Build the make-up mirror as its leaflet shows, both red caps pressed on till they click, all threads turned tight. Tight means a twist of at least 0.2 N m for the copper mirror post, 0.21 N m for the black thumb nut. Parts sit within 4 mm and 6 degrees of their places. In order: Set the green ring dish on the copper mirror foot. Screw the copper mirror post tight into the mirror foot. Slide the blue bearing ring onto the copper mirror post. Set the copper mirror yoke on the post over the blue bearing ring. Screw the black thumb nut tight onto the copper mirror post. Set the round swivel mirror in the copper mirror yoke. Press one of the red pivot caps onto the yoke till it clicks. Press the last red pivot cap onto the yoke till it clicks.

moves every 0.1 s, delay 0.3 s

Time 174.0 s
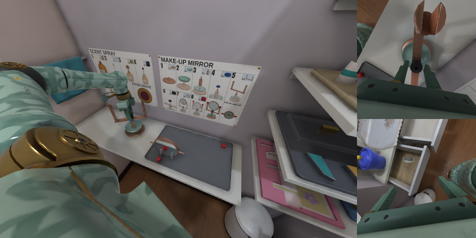C541 R589626222538584461407533482110e614526225 L431610380500600500488500599040e399530320 E542541

hold
hold
hold
L500500500500512499495
L500501500500533499500
L500501500500547500500
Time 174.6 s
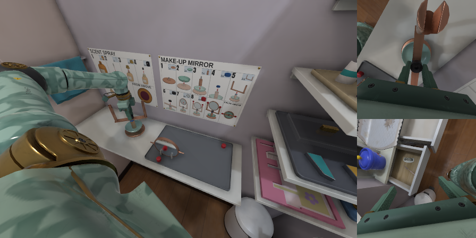C541 R589626222538584461407533482110e614526225 L431610380500600500488500599029e399530320 E542541

L500501500500551500500
L500502500500552500500
L500502500500553500500
L500502500501553500500
L500502500501552500500
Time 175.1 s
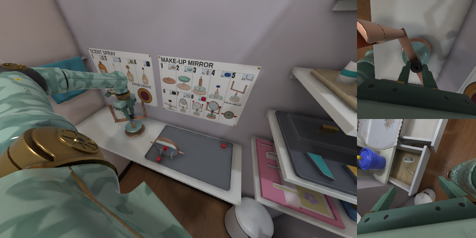C541 R589626222538584461407533482110e614526226 L431610380501600500547500588029e399531320 E542541

L500502500501552500500
L500502500500552500500
L500502500500552500500
L500502500501553500500
L500502500501553500500
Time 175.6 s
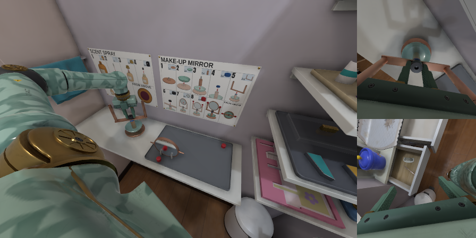C541 R589626222538584461407533482110e614526226 L431610381501600500600499509029e399531320 E542541

L500502500501552501500
L500502500501552501500
L500502500501552500500
L500502500500553500500
L500502500501553500500
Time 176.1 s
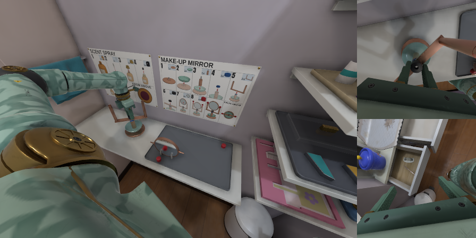C541 R589626222538584461407533482110e614526226 L431610380501600500563499422029e398532320 E542541

L500502500501552500500
L500502500501552500500
L500501500501553500500
L500501500501552500500
L500501500501552500500
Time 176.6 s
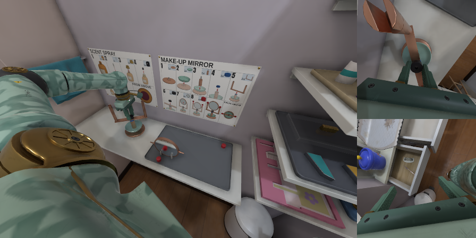C541 R589626222538584461407533482110e614526226 L431610381501600499471499404029e398533320 E542541

L500501500501552500500
L500501500501553500500
L500501500501552500500
L500501500501552500500
L500501500501552500500e498504499
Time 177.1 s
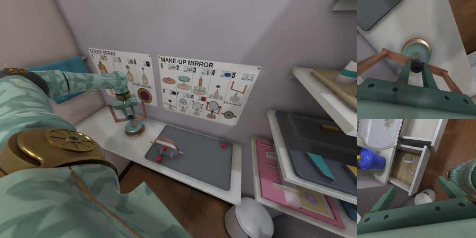C541 R589626222538584461407533482110e614526226 L431610380500600499402500481029e398533320 E542541

L500501500501541500500
L500501500500520500500
L500501500500493500511
L500501500500468500500
L500500500500453500500
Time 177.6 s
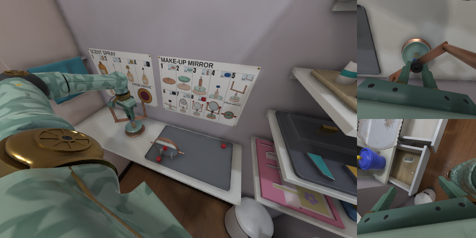C541 R590626222538584461407533482110e614526226 L431611381500600500421501561029e398535320 E542541

L499499499500448500500
L499499499500447500500
L500499500500448500500
L500500500499448500500
L500499500499448499500
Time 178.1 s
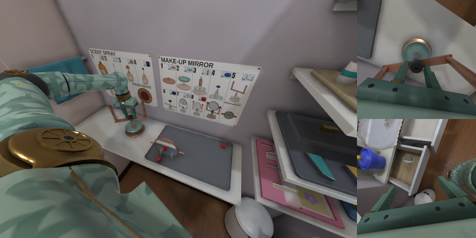C541 R590626222538584461407533482110e614526225 L431611380500600500400500506040e398534320 E542541

L500499499500448500500
L500499499500447500500
L500499500500448500500
L500499500499448500500
L500500500499448500500
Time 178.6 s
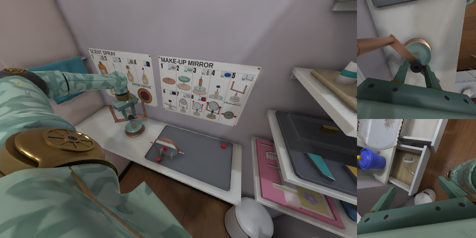C541 R590626222538584461407533482110e614526225 L431611380500600500439500420040e398533320 E542541

L500500499500448500500
L500499499500448500500
L499499500499448500500e499503499
L500500500499448499500
L500500500500448500500
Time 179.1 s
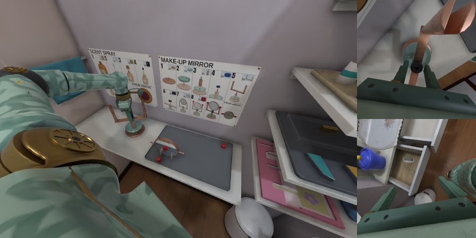C541 R590626222538584461407533482110e614526225 L431611380500600500542500409040e399532320 E542541

L500500499500448500500
L500499499500448500500
L500499500499448500500
L500500500499448499500
L500500500500447499500
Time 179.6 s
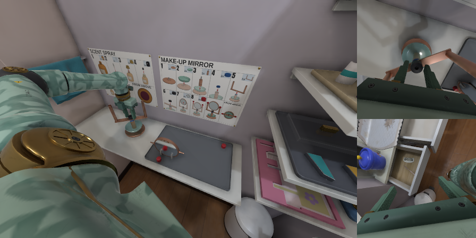C541 R589626222538584461407533482110e614526225 L431611380500600500599500484040e398532320 E542541

L500499499500448500500
L500499499500448500500
L500500500500448500500
L500500500499448500500
L500500500499448499500
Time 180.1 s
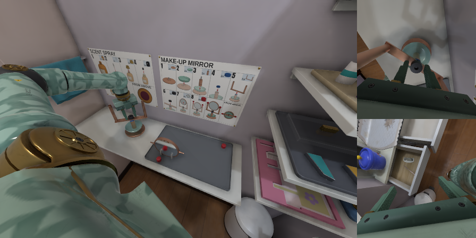C541 R590626222538584461407533482110e614526225 L431610380500600500568500573040e399531320 E542541

L500499500500460500500
L500499499500481500500
L500500499500495500500
hold
hold
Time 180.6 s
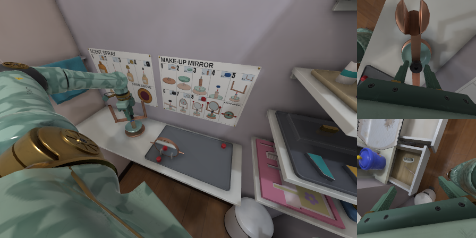C541 R590626222538584461407533482110e614526225 L431610381500600499493501600040e399530321 E542541

L500499500500500500485
hold
hold
hold
L500499500501512500495
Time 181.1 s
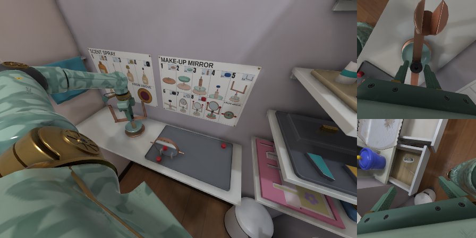C541 R590626222538584461407533482110e614526225 L431611380500600499488501599029e399530321 E542541

L500500500501533500500
L500500500501547501500
L500500500501551501500
L500501500501552500500
L500501500501552500500
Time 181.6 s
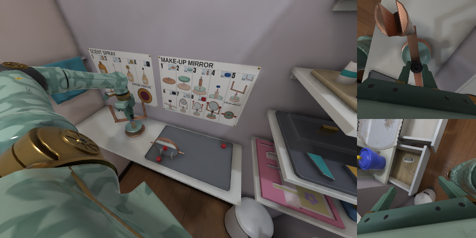C541 R590626222538584461407533482110e614526225 L431611380500600500530500595029e399530321 E542541

L500501500501552500500
L500501500500552500500e498504498
L500501499500552501500
L500501499500552501500
L500501499500552501500
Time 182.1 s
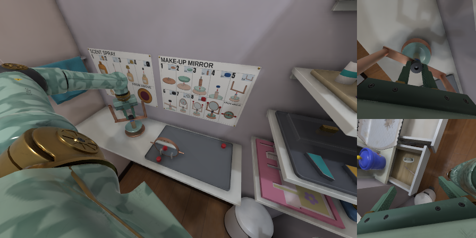C541 R589626222538584461407533482110e614526225 L431611381500600500596500529029e399531320 E542541

L500501499500553501500
L500501500500553501500
L500501500500552500500
L500501500500552501500
L500501500501552501500
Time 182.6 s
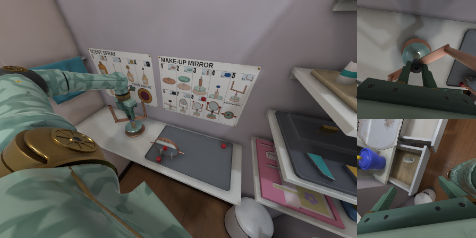C541 R590626222538584461407533482110e614526226 L431611380500600500583500444028e399532320 E542541

L499500500501552501500
L499500500501552501500
L500500500501552501500
L500500500501553501500
L500500500501552500500
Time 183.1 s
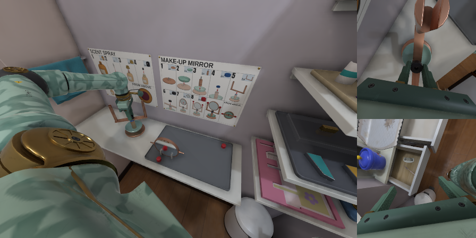C541 R589626222538584461407533482110e614526225 L431611380500600500500500400028e398533320 E542541

L500500500501552500500
L500500500501552500500
L500501500501553500500e497504497
L500500500501552500500
L500500500501552500500
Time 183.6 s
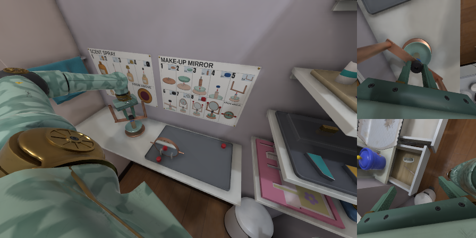C541 R590626222538584461407533482110e614526225 L431611380500600499412500453028e398533320 E542541

L500500500501552500500
L500500500501552500500
L500500500501540500500
L500500500501519500500
L500500500500494500512
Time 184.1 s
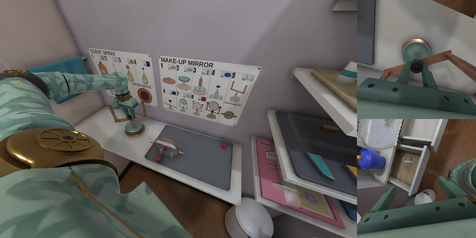C541 R589626222538584461407533482110e614526225 L431611380500600500408500539028e398534320 E542541

L500500500500468500500
L500500500500452500500
L500499500500448500500
L500499500500448499500
L499499499500448499500
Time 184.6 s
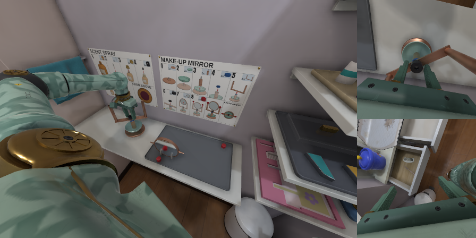C541 R589626222538584461407533482110e614526225 L431611380500600500406500535040e398534320 E542541

L500499500500448500500
L500499500500448500500
L500499500500448500500
L500499499500448499500
L500499499500448499500
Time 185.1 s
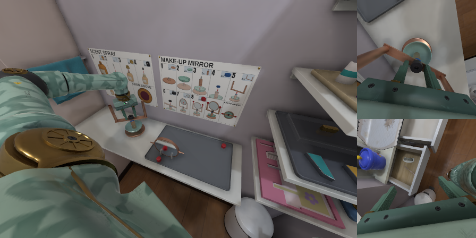C541 R590626222538584461407533482110e614526225 L431611380500600500419500441040e398533320 E542541

L500499500499448499500
L500500500499448499500
L500500500500448500500
L499499499500448500500e498502498
L500499499500448499500
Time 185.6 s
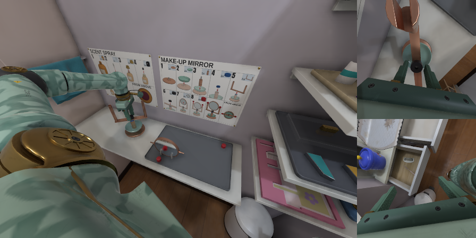C541 R589626222538584461407533482110e614526225 L431611380500600500504500400040e398532320 E542541

L500500500500448499500
L500500500499448500500
L500499500499448499500
L500500499500448499500
L500500499500448500500
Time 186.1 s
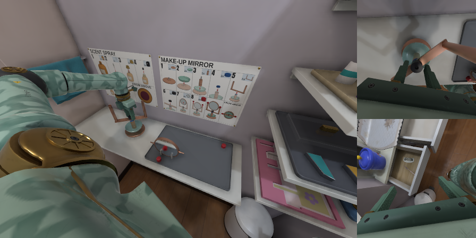C541 R589626222538584461407533482110e614526225 L431611381500600501590500457040e398533320 E542541

L500500499500448500500
L500499500500448499500
L500499500500448499500
L500499500500448499500
L500500500500448499500
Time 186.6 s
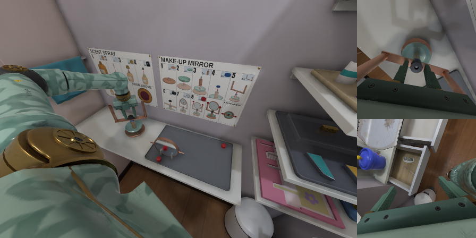C541 R589626222538584461407533482110e614526225 L431611380500600500591500542040e399532320 E542541

L500500500500448499500
L500500499500448499500
L500499499500459500500
L500499499500480500500
hold
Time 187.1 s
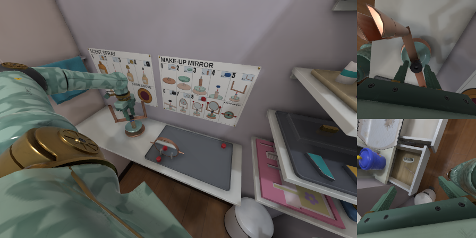C541 R589626222538584461407533482110e614526225 L431611380500600501506499600040e399530320 E542541

hold
L499500500500500500485
hold
hold
hold
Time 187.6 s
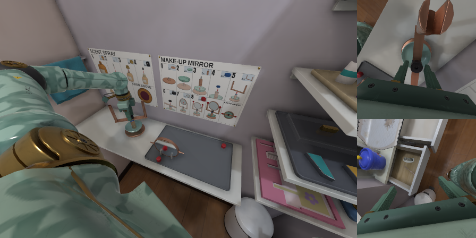C541 R589626222538584461407533482110e614526225 L431611380500600501488499599040e399529320 E542541

L500500500500504500500
L500500500499522500494
L500501500499542500500
L500501500499551501500
L500501500500552501500
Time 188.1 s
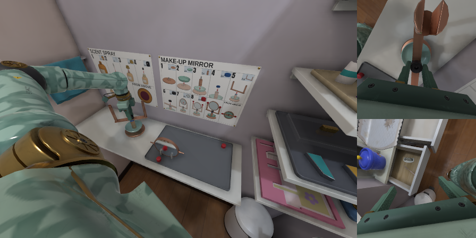C541 R589626222538584461407533482110e614526225 L431611380500600501494499600029e399529320 E542541

L500501500500552500500
L500502500500552500500
L500502500500552500500
L500502500500552500500
L500502499500552500500
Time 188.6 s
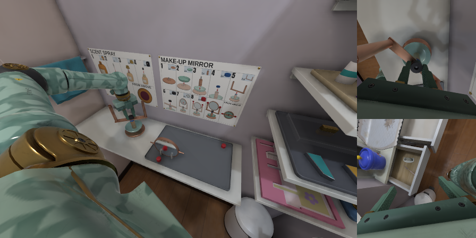C541 R589626222538584461407533482110e614526226 L431611381500600500578500563029e399531321 E542541

L499502499500553500500
L499502500501553500500
L499502500501552500500
L499502500500552501500e498505498
L499502500500552501500
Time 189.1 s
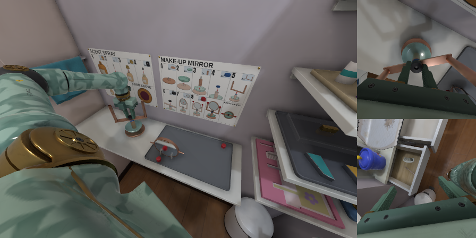C541 R589626222538584461407533482110e614526225 L430611381500600499595500470029e399532320 E542541

L499502500501552501500
L499502500501552501500
L499502500501553501500
L499501500500552500500
L499501500500552500500
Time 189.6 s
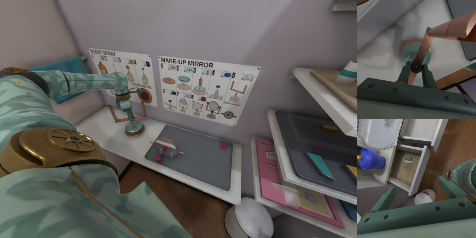C541 R589626222538584461407533482110e614526226 L431611381500600500529499404029e398533320 E542541

L499501500501552500500
L499501500501553500500
L499501500501552500500
L499501500501552500500
L499501500501552500500
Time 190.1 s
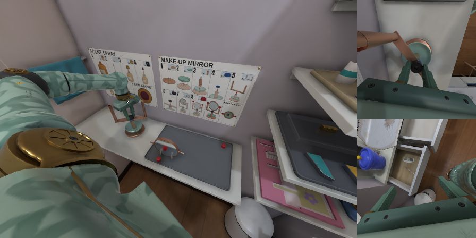C541 R589626222538584461407533482110e614526226 L431611380500600499429499430029e398534320 E542541

L499501500501552500500
L499501500501552500500
L499501500501552500500
L500501500500549500500
L500501500500531500500
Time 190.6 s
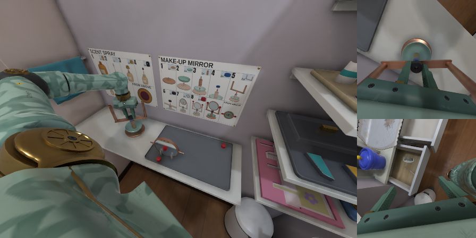C541 R589626222538584461407533482110e614526226 L431611380500600499401500510029e398534320 E542541

L500501500500507500511
L499501500500480500500
L500500500500459500500
L500499500500449500500
L500498499500447500500e499503500
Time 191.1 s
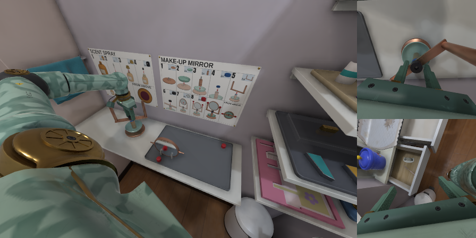C541 R589626222538584461407533482110e614526225 L430611380500600499414500551040e398534320 E542541

L500499499500448500500
L500499500500448500500
L500499500500448500500
L500500500500448500500
L500500500500447500500
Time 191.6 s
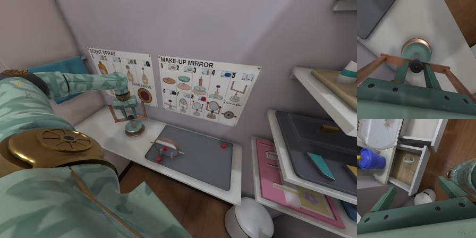C541 R589626222538584461407533482110e614526225 L431611380500600499405500468040e398534320 E542541

L500500499500448500500
L500499499500448500500
L500499500500448500500
L500499500500448499500
L500500500500451499500
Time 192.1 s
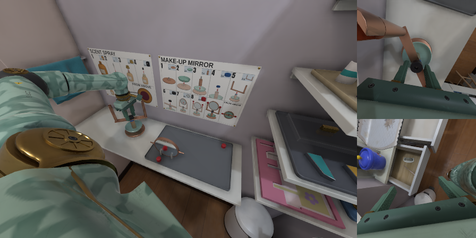C541 R589626222538584461407533482110e614526225 L431611380500600500475500403040e398533320 E542541

L499500499499469500500
hold
L500499500500499500500
hold
hold
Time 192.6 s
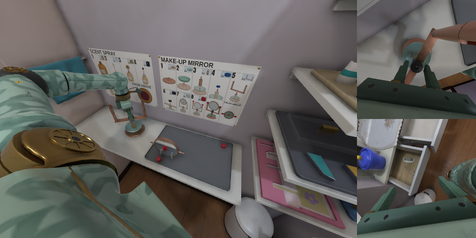C541 R589626222538584461407533482110e614526225 L430611380500600499549500413040e398533320 E542541

hold
L500500500500500500485
L501500499
L501499499
hold
L500499500500512500500
L500500500501533500495
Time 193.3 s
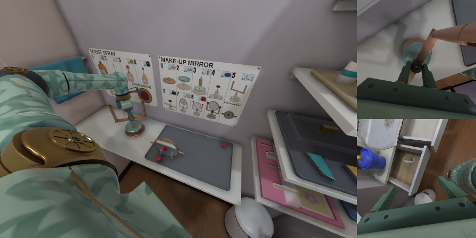C541 R589626222538584461407533482110e614526225 L431611380500600500549500413029e399533320 E542541

L500501500501547500500
L500501500501551500500
L500501500501552501500
L500501500501553501500
L500501499501552500500
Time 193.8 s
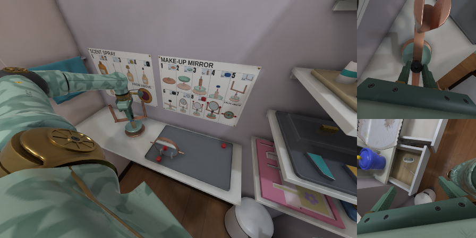C541 R589626222538584461407533482110e614526225 L431611380500600500500500400029e398533320 E542541

L500500500500493500500
hold
hold
hold
hold
